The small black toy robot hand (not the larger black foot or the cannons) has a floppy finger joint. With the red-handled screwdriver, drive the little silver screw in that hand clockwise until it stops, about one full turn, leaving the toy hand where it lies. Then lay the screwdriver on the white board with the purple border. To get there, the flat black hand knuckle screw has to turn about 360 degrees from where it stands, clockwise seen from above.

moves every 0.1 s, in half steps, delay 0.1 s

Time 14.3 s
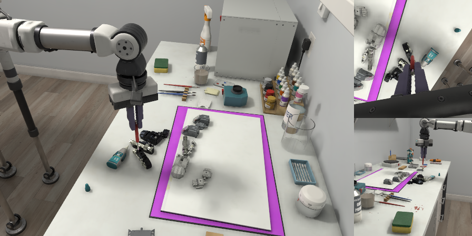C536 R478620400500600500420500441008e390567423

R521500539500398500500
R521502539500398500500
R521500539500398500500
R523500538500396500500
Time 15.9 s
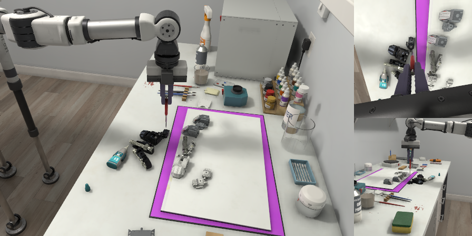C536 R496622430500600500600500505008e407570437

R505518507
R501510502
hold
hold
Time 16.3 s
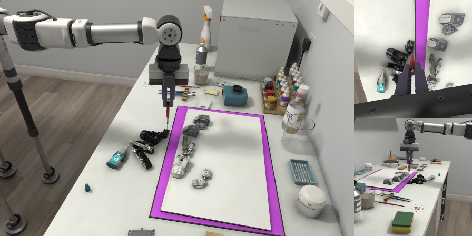C536 R497625432500600500600500505008e408572438

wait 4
R495502498
R490504495
R490508495
R493510498
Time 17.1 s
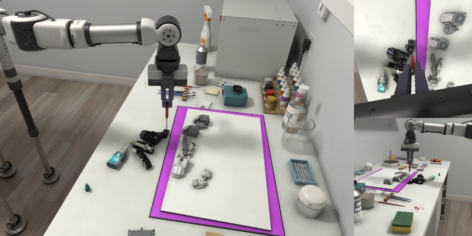C536 R496626431500600500600500505008e406572436

R496510500
R497508499
R500506500
hold
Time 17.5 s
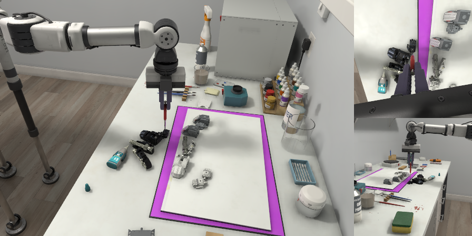C536 R495628431500600500600500505008e405573435

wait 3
R500504500
R500506500
R500508500
hold
hold
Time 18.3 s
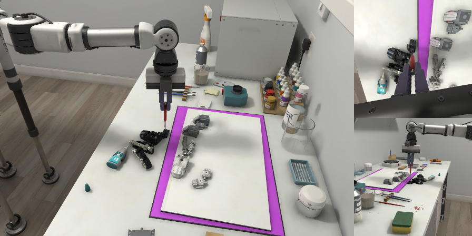C536 R495628431500600500600500505008e405573435

R500504500
R500500500
R500496500
R500492500
R500488500
R500488500
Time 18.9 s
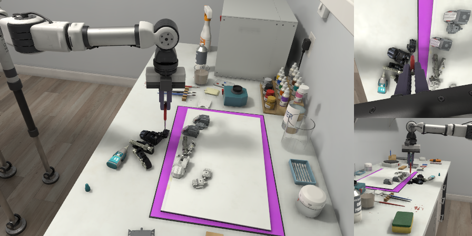C536 R495627431500600500600500505008e405572435

R500492500
hold
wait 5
R500504500
R498508501
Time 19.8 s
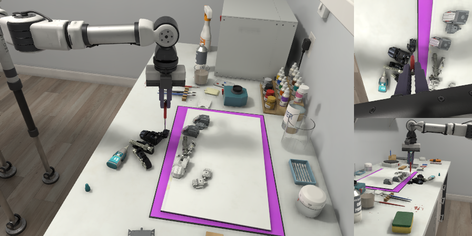C536 R495626431500600500600500505008e405572435

R498510501
R500508500
hold
R500502500
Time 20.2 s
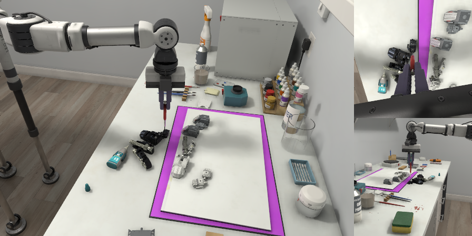C536 R495627431500600500600500505008e405572435

hold
hold
R500502500
R500506500
R500508500
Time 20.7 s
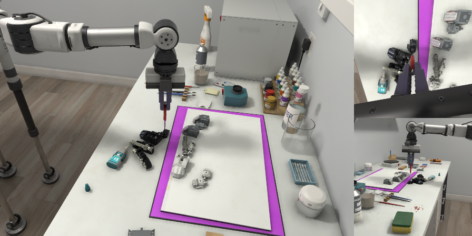C536 R495628431500600500600500505008e405573435

R500508500
hold
hold
R500508500500524500500
R498508501500552500500
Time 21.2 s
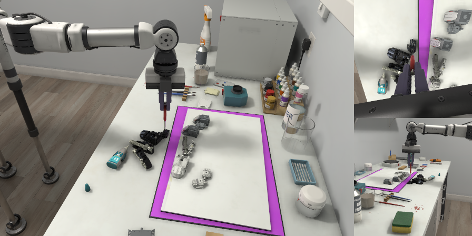C536 R495628431500600500600500504008e405573435

R498508501500580500500
R496508501500600500500
R497508503500610500500
R497508503500612500500
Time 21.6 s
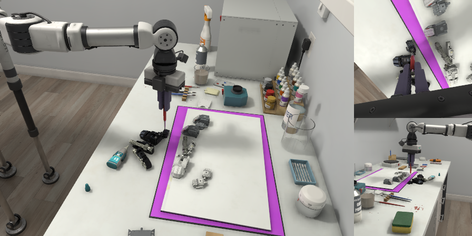C536 R494628431500600500585500447008e405572434

R499508503502614499500
R499508503502614499500
R499508503500614500500
R501508504500614500500
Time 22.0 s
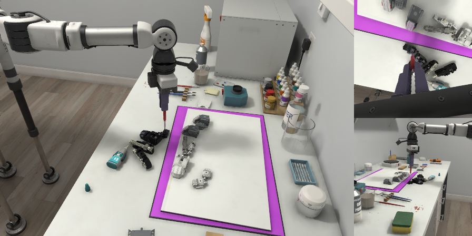C536 R494628432500600500522500402008e404572434

R501508504499614498500
R503508503499612498500
R503508501500612500500
R503508501500614500500
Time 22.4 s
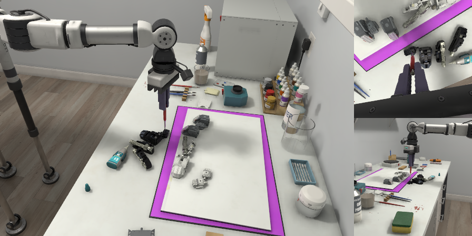C536 R494628433501600500446500416008e404571434

R503508501500614500500
R503508501500614500500
R504508500500614500500
R504508500500612500500
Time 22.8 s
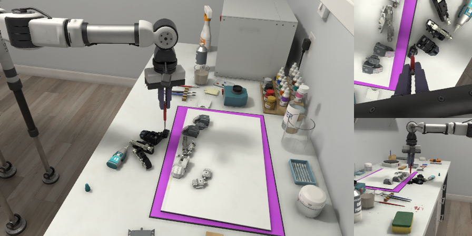C536 R495628433500600500402500480008e405570435

R504508500500612500500
R504508499500610500500
R504508499500594500500
R504508499500572500500
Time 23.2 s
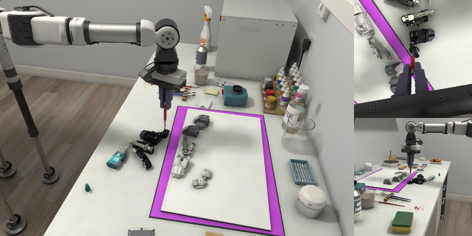C536 R495628433500600499416500554008e406569436

R502508499500542500500
hold
hold
hold
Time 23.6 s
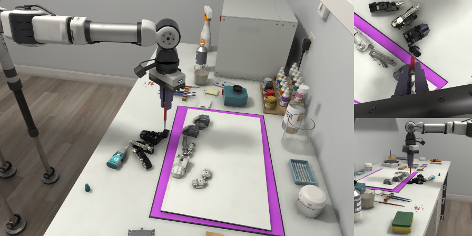C536 R496628433499600499432500573008e406568437

hold
R502506499502488499500
R500506500502480499500
R500506500500484500500
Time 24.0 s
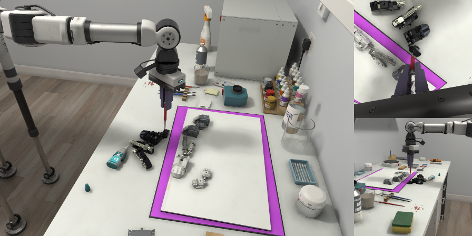C536 R496628433499600500428500570008e406568437

R500504500
hold
R499502498
R499500498
hold
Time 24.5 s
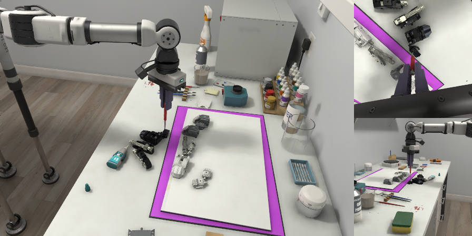C536 R496628433499600500425500566008e406568437

R500496500
R500494500
R500488500
R500484500500496500500
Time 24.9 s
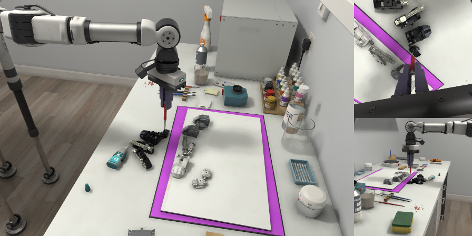C536 R496628433499600500425500566008e406568436

R500488500500476500500
R498494501500450500500
R496500501500422500500
R496500501500402500500
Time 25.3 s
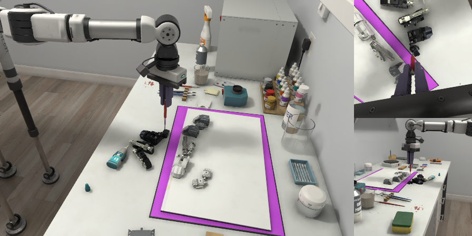C536 R496625433499600500415500553008e406567436

R496500501500392500500
R496502500500390500500
R497502499500390500500
R497500499500390500500
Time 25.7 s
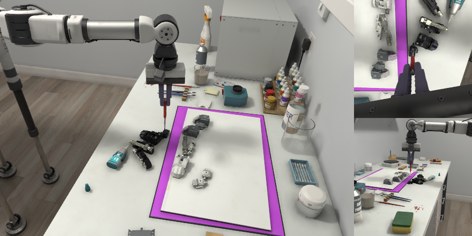C536 R495625433500600500402500482008e405568435

R497500499500390500500
R497500497500388500500
R499500496500388500500
R499500496500392500500
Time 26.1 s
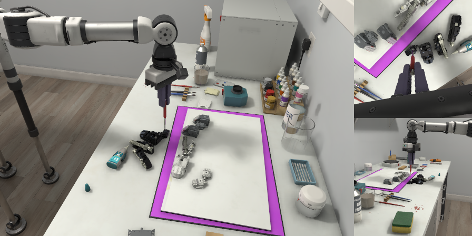C536 R494625433500600500452500413008e404569434

R499500496500410500500
R499500496500432500500
R499500498500462500500
R500500500500484500500
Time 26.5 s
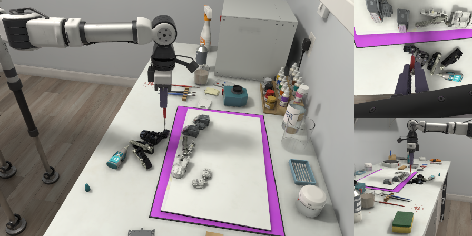C536 R494625432500600500504500400008e404570434

hold
hold
hold
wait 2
R500506500
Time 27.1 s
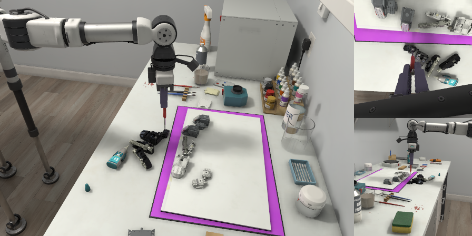C536 R494625432500600501511500401008e404570434

R500512500
R500514500
R500510500
hold
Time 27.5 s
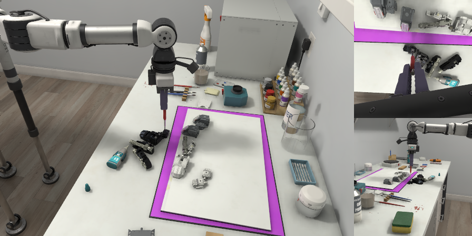C536 R494627432500600501511501401008e404571433

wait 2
R500502500
R500504500
R500506500
R500506500
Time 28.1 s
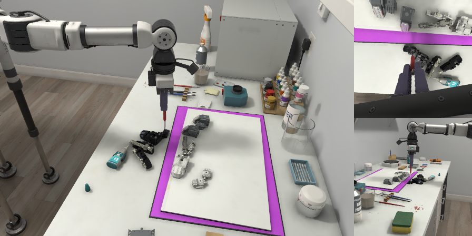C536 R494628432501600501511500401008e404571433

R500508500
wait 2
R500508500500522500500
R501508502500548500500
R501508502500574500500
R503508501500592500500
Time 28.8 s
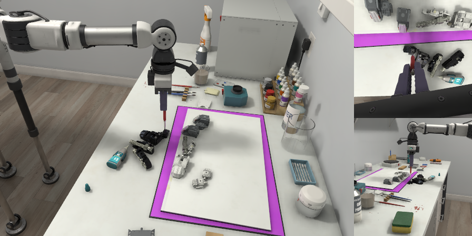C536 R494628432501600500496500400008e403571433

R503508501500600500500e503506501
R503508501500602500500
R503508501500604500500
R503506501500604500500
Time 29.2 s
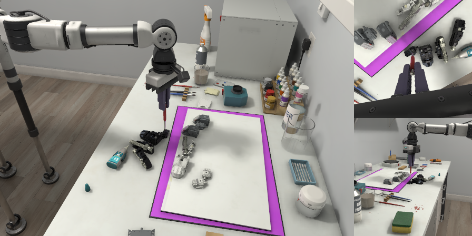C536 R494628433501600500428500431008e404571434

R504506500500604500500
R504506499500604500500
R504506499500602500500
R502506499500602500500
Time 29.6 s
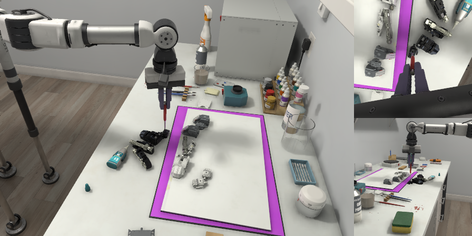C536 R495628433500600500400500496008e405570435

R501506497500604500500
R501506497500602500500
R501506497500586500500
R502506499500564500500
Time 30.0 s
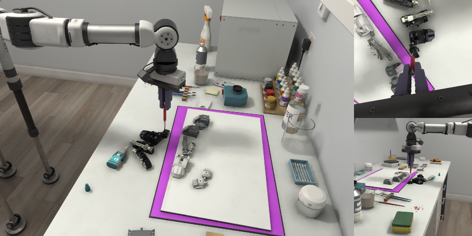C536 R495628433500600500417500556008e405569435

R502506499500536500500
hold
hold
hold
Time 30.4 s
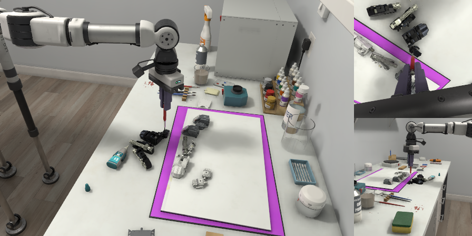C536 R495628432500600500437500578008e405569436

R500506500500472500500
R500506500500450500500
R500506500500458500500
R500504500
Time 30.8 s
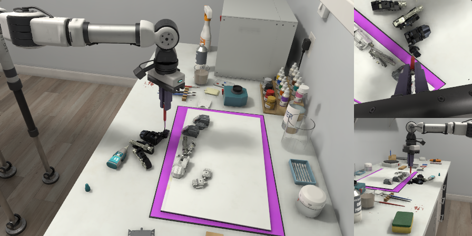C536 R495628432500600500425500566008e405569435

R500502500
hold
R500500500
hold
R500496500
R500494500
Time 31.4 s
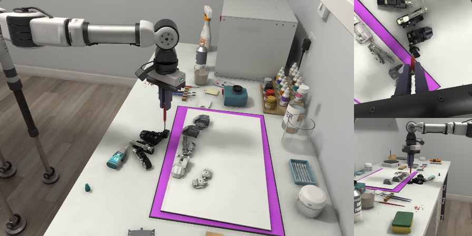C536 R495628432500600500420500560008e405569435

R500488500
R500484500
R500488500
hold
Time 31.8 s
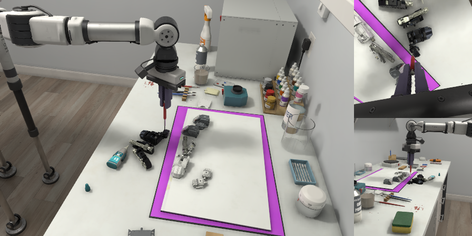C536 R495625432500600500420500560008e405568436

R500500500
hold
R500496500
R503482503500496500500
R509468507499488496500
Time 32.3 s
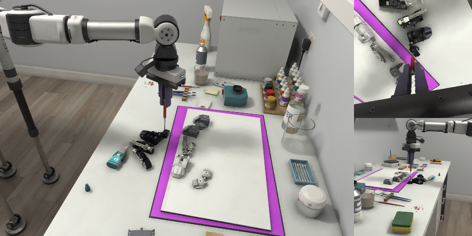C536 R495625432500600500420500560008e405568436

R526464518495464491500
R542470527490438485500
R555484537487424483500
R560494539485422482500
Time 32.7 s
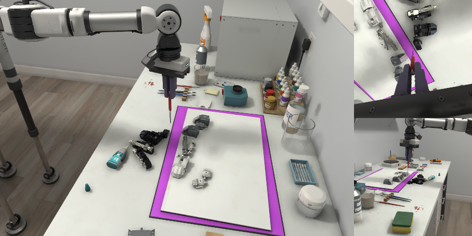C536 R500619436506600497408507539008e407565438

R563502540483424483500
R564504540479424484500
R562504538477426485500
R562506538475426484500
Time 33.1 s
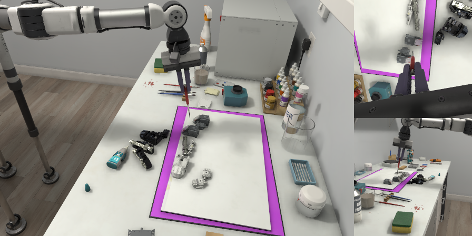C536 R513618443520598492403519484008e411566443

R562508538471426485500
R564510538467426487500
R561520537465428488500
R556534534463432488500
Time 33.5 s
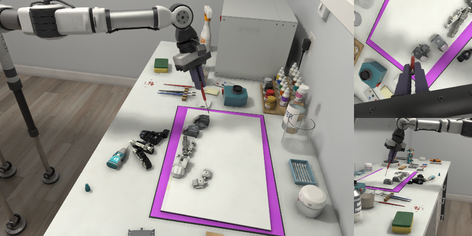C536 R526620451535593488428518434008e416568450

R545546528467440491500
R534552521472452494500
R522544513483472496500
R514530508492488497500
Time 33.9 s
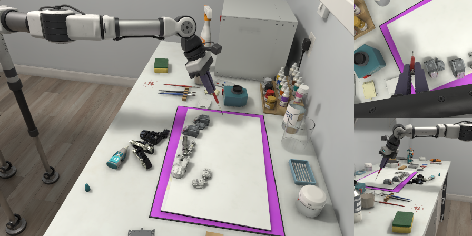C536 R535628457546587484463503407008e419573454

R500520506
R488520507500500500500
R477520507501502504500
R471524507503502507500
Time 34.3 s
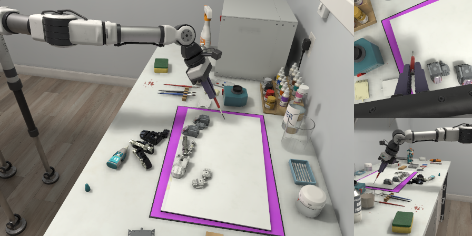C536 R536634459548586484468500405008e419576454

R469532508505500513500
R467538508505500519500
R469542510507500523500
R472544511507500523500
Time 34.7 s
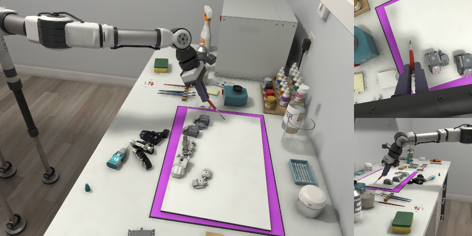C536 R530639461542589486468500405008e417577451

R477546507506500521500
R481546505508502521500
R486542503507502519500
R489538504505500518500
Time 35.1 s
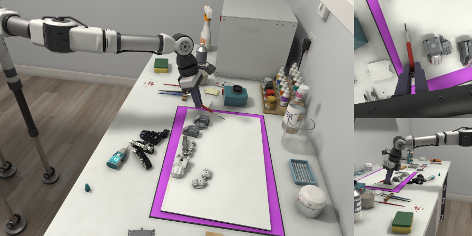C536 R525647462530595490468500405008e419581454

R493528503503500514500
R494522502504500509500
R498512501502500506500
hold
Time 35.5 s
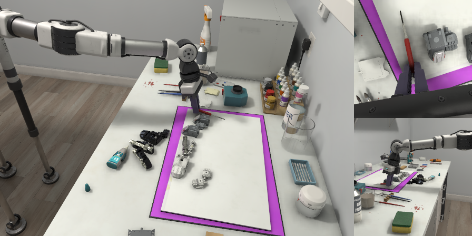C536 R524653463522597493468500405008e422584459

hold
hold
R498502501501500502513
hold
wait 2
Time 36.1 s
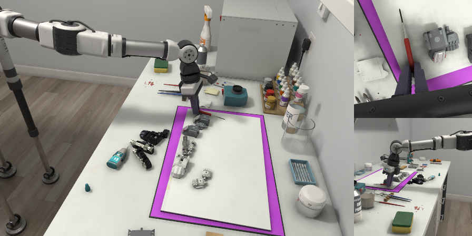C536 R524653463521598493468500405007e422585460

hold
hold
R500492500
R500482500
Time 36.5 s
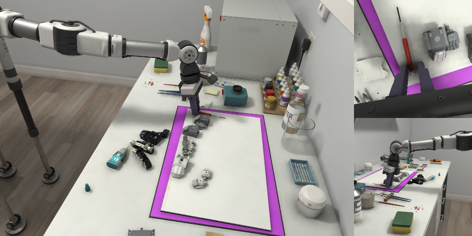C536 R524653463520598493468500405020e422585460

R498462501500500500506
R494440502
R493420503500500500534
R490410502
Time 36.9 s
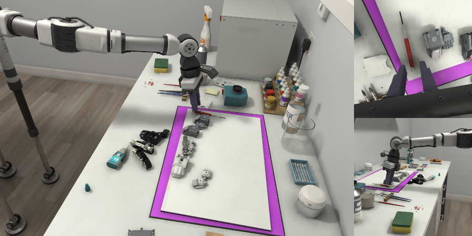C536 R523646463520598493468500405026e422581459

R491414504
R493426503
R494450502
R496476501
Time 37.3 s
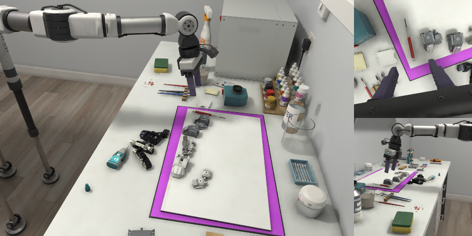C536 R521629464520598493468500405060e420572456

hold
hold
hold
hold
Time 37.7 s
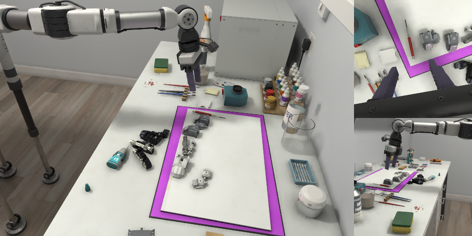C536 R521626464520598493468500405060e420570456

hold
hold
hold
hold
